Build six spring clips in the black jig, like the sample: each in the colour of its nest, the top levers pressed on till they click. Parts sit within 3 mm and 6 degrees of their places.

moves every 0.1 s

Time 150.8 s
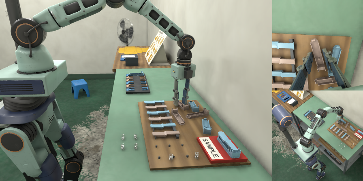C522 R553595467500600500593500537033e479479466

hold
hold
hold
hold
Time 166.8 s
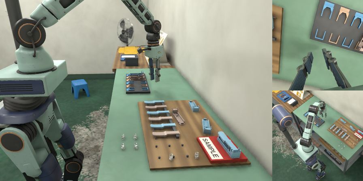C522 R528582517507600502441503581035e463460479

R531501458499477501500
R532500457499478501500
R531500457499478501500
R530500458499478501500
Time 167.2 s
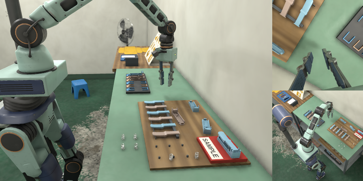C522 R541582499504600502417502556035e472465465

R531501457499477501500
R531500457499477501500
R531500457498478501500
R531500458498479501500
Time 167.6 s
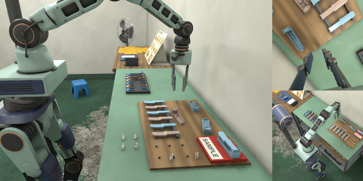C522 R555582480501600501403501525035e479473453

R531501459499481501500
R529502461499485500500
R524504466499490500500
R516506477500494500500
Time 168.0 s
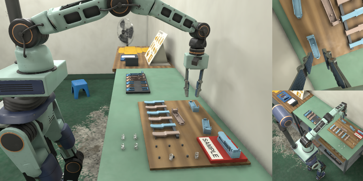C522 R566583465500600500400500506035e484486446

R508510489
R503510497
R501506500499500499500
hold
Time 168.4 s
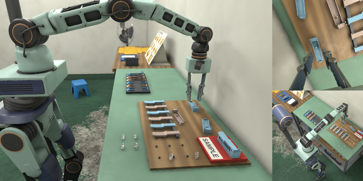C522 R568586462500600500400500504035e486491446

hold
hold
R500507500
R500514499
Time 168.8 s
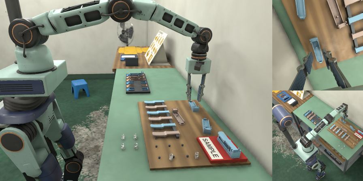C522 R568588462500600500400500504035e486491446

R500517499
R500515500
R500511500
R501506500
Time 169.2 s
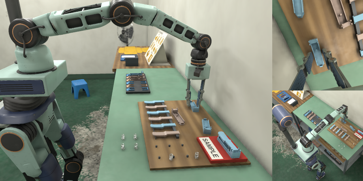C522 R568594462500600500400500504035e486495446

R500503500
R500502500
R500501500
hold
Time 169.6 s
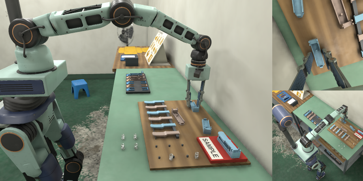C522 R568595462500600500400500504035e487495446

R500500500500500500465
hold
hold
hold
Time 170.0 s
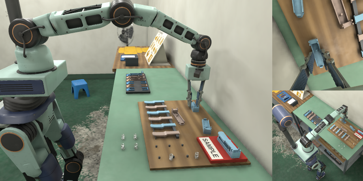C522 R568595462501600500400501504025e487495446

hold
hold
hold
hold
R499491502500499500500
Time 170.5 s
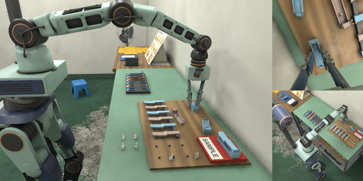C522 R568595462501600500400501504025e487495446

R496481505500497500500
R487475516500492500500
R477476528500487500500
R471482536500482500500
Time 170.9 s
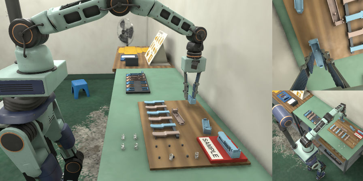C522 R564587467501600500400501495025e483483447

R468490539500477501500
R467496541500475501500
R467498541500474501500
R467499541500474501500
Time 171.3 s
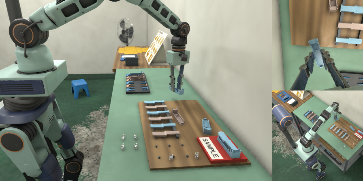C522 R548583486501600500410501456025e478472451

R468500540500474501500
R467500541501474501500
R466499541501474500500
R466499541500474500500
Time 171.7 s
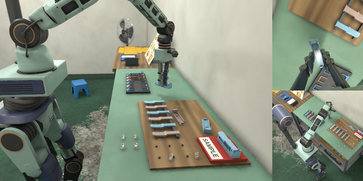C522 R534583504501600501434501425025e475467457

R467500541500474501500
R468500541500474501500
R467500541500474500500
R467500541500475500500
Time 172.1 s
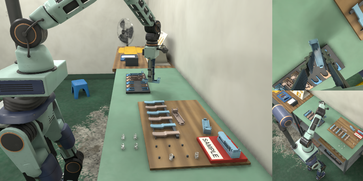C522 R519583522500600500468500405025e472465464

R467500540501476501500
R467500540501479501500
R469501538500484500500
R475508531500490500500
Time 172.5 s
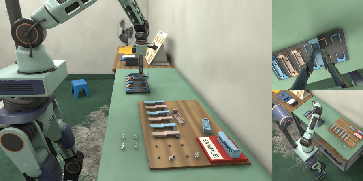C522 R505583539500600500499500400025e470466473

R483515521500495500500
R492517510501498500500
R498514503
R500508499
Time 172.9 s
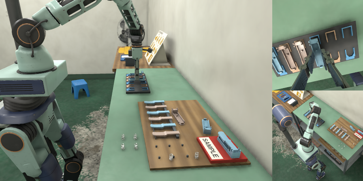C522 R500589545500600500504500400025e470470478

R500503499
hold
hold
R502502499
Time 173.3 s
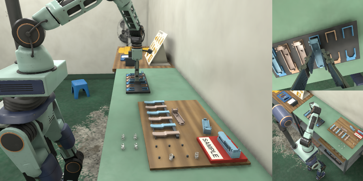C522 R500590545500600501504501400025e470470478

R504504498
R504504499
R502502500
R500503500
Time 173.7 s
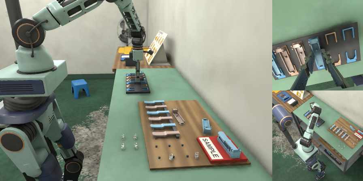C522 R502592544500600501504501400025e471472478

R500504500
R500505500
R500504500
hold
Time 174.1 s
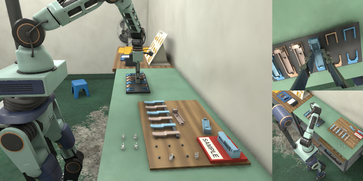C522 R502593544500600501504501400025e472473479

hold
hold
R500500500499500500510
hold
hold
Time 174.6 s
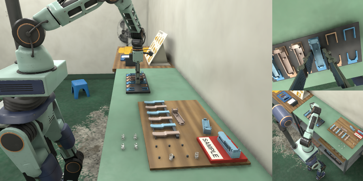C522 R502593544500600500504500400035e471473479

hold
R500495500
R500486500
R503477494
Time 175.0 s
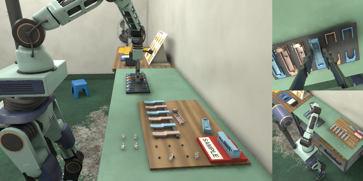C522 R502589544500600500504500400035e471471478

R509473482500502500500
R516478469500505501500
R522489459500508501500
R525498454500513500500
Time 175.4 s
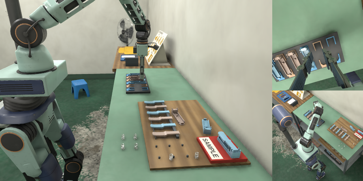C522 R508582532500600500497500400035e470464469

R525500454500517500500
R525500453500520500500
R525500453500523500500
R524500454500524501500
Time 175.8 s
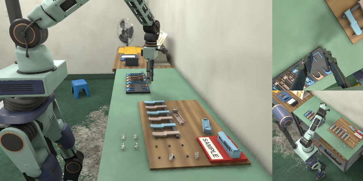C522 R520582509500600501463501407035e471462458

R525500453499524500500
R525500452499523500500
R525500454500523500500
R525500453500524500500
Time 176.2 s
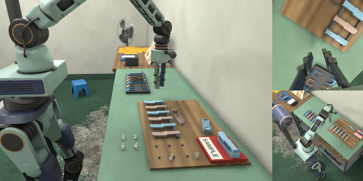C522 R530582491500600501436500423035e472461449

R525501454499523500500
R525500453499523500500
R524500453500524500500
R524500453500524500500
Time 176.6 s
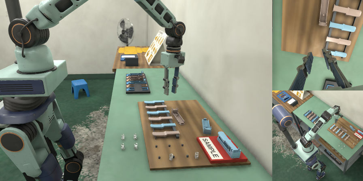C522 R542582468499600501411500455035e474464441

R525501453499523500500
R525501454499523499500
R525500453499524499500
R525500453499523500500
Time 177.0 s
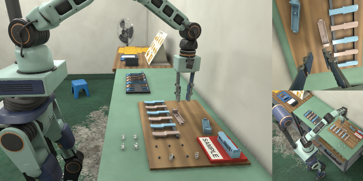C522 R553582448500600500401500489035e477470435

R525501454500523500500
R525501453500521499500
R524500452499518499500
R522501458499513500500
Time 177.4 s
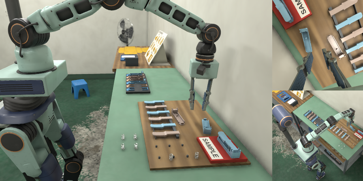C522 R564582428500600500402499518035e481481429

R520504463499509500500
R514507475500505499500
R507510488500502499500
R502509497
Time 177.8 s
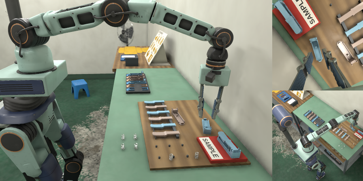C522 R569585419499600501403499525035e484494426

R501506500
hold
R500500500
hold
R500504500
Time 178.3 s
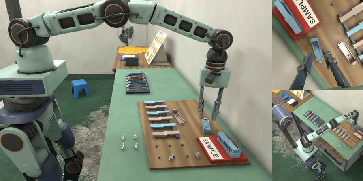C522 R569586419500600500403500524035e484494426

R501511500
R501516500
R501517500
R500514500
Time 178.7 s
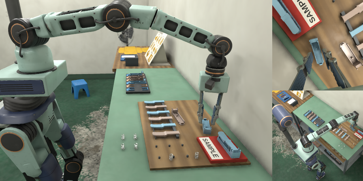C522 R569591419500600500403500524035e485499426

R500509500
R500505500
hold
R500501500
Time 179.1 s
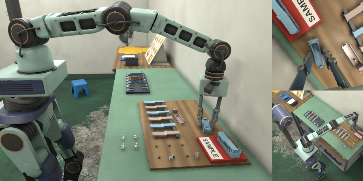C522 R569595419500600500403500524035e485500426

R500500500500500499465
hold
hold
hold
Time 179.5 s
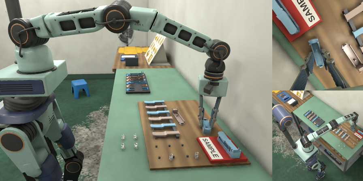C522 R569595419501600500403501524025e485499426

hold
hold
hold
hold
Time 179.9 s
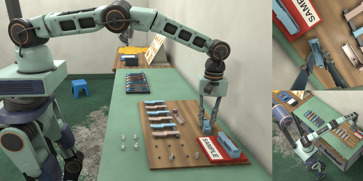C522 R569595419501600500403501524025e485499426

R500490500
R499480501
R494471508
R488471518500498501500
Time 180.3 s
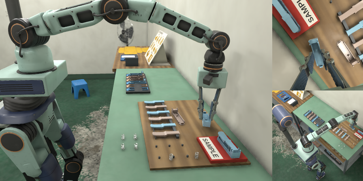C522 R568586421501600500403501524025e484492426

R480480531500493501500
R473493541500488501500
R470500545500482501500
R470500545500477501500
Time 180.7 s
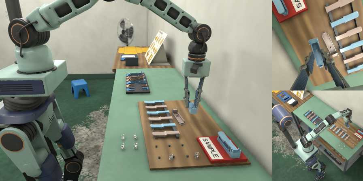C522 R556582438501600500400501502025e478474431

R469499545500473501500
R470499545500472500500
R470500544501472500500
R470500545501472501500
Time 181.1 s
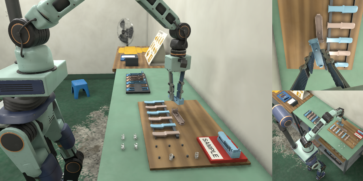C522 R542582458501600500408501461025e473464436

R470499545500471501500
R470499544500472501500
R469500545500472501500
R470500545501472501500
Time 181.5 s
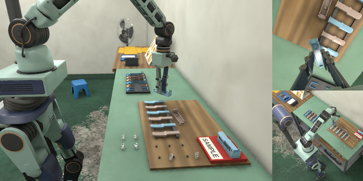C522 R529582477500600500433500426025e470458442

R470500546501471501500
R470500545500471500500
R470500545500472500500
R470500545501473501500
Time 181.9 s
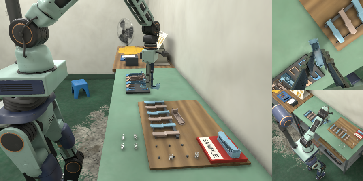C522 R517582495500600500465500406025e468456449

R470501544501474501500
R471503543501477500500
R475508536500483500500
R481514527500489500500
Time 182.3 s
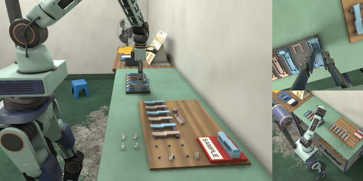C522 R504585514500600500501500400025e468457457

R490516515501494501500
R497514505
R500508500
hold
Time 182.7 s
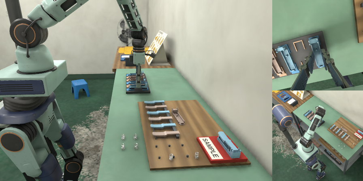C522 R502590516499600501504501400025e470461460

R500500500500500499500
hold
hold
R500503500
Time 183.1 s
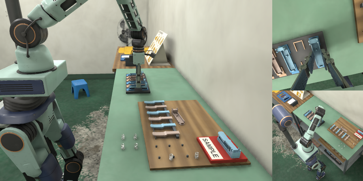C522 R503590516500600501504501400025e470461460

R501507500500499501500
R501508500
R500505500
R500504500
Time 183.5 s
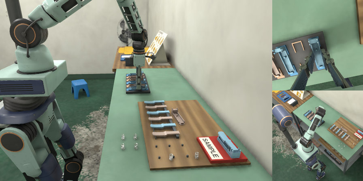C522 R503593516499600501505501400025e471463460

R500504500
hold
R500501500
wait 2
R500501500500500500510
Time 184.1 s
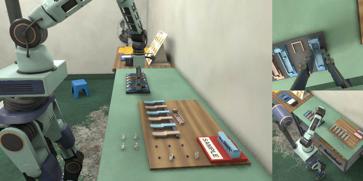C522 R503594516499600501505501400025e471463461

hold
hold
hold
R500495500
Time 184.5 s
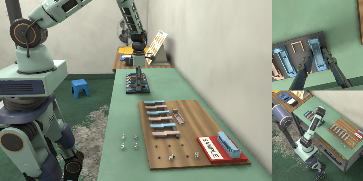C522 R503594516499600501505501400035e471463461

R500486500
R503477494500501500500
R509472484500503500500
R516477472500509500500
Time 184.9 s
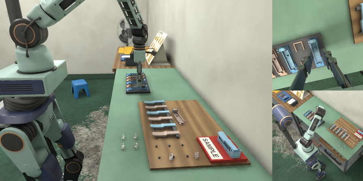C522 R504585513500600501502501400035e468458457

R521489462500517501500
R525497456500524501500
R526500455500528501500
R525500455499530500500
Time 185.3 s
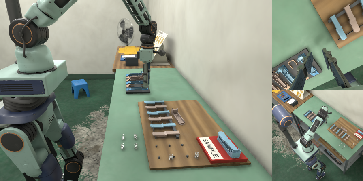C522 R513582498499600501475501403035e467456447

R525501455499531500500
R525500456499530500500
R525500455499530500500
R525500455499531500500
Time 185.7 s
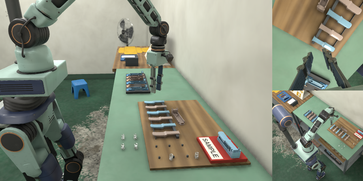C522 R524582478499600501434500424035e468456441

R526501456499530500500
R526501456499530499500
R525500456499529499500
R522501459499525500500
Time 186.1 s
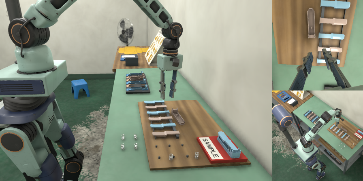C522 R537582456499600500406500467035e470460436

R519503465500518500500
R513507476500511499500
R506510489499505499500
R502510498
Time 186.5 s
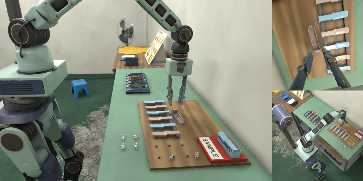C522 R543585446499600500401499486035e473464432

hold
hold
hold
hold
